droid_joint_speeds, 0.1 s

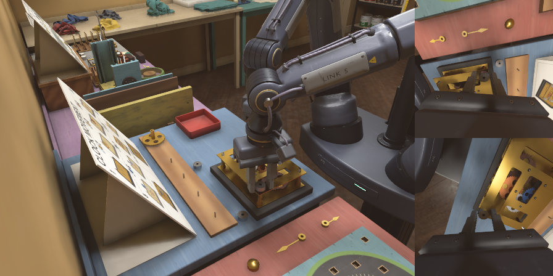R joints -46 20 -31 111 -11 58 83, 388 -130 80, 0 0 -100, 87 50 0, 32. L joints -30 42 -7 80 -15 68 -74, 501 28 80, 0 0 -100, 96 -26 0, 32. Torso joints 453. Base. Camera 835 442 553, -38 -74 -55, -87 48 -5

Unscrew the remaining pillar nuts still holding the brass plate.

[-0.57, 0.15, -0.75, 0.02, 0.36, -0.05, 1.90, 0.71, 0.17, 0.00, 0.28, 0.01, -0.18, 0.03, -2.12, 0.71, -0.001, 0.000, 0.000, 0.00]
